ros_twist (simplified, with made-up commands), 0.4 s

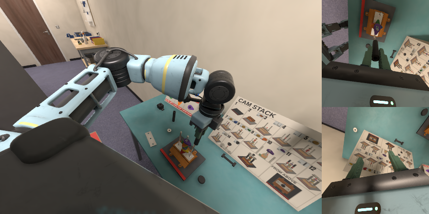R 445 -345 320, 0 0 -100, -18 98 0, 70. L 388 20 245, 1 0 -100, 90 -43 1, 18. Base. Camera 93 39 597, 68 35 -65, 46 -89 0

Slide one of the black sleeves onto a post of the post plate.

right_twist: {linear: {x: 0.000, y: 0.000, z: 0.000}, angular: {x: 0.00, y: 0.00, z: 0.00}}
right_gripper: {position: 0.070}
left_twist: {linear: {x: -0.003, y: 0.006, z: -0.026}, angular: {x: 0.01, y: 0.00, z: 0.00}}
left_gripper: {position: 0.013}
cmd_vel: {linear: {x: 0.000, y: 0.000}, angular: {z: 0.000}}
